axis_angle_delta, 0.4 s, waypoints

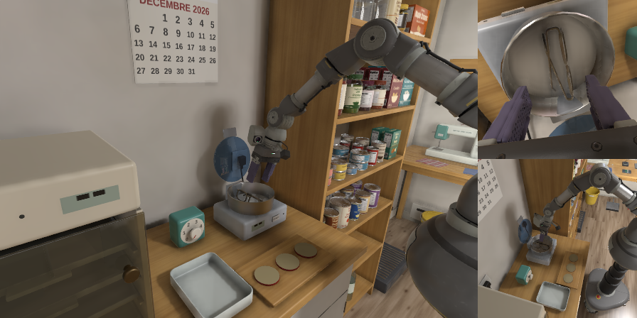R 630 120 1072, 18 21 -96, 3 97 22, 66. Camera 11 742 1439, 72 -62 -32, -64 -76 2

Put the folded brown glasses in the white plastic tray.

position: 1.5 1.6 -6.8; rotation: -0.18 0.68 0.71 0.7
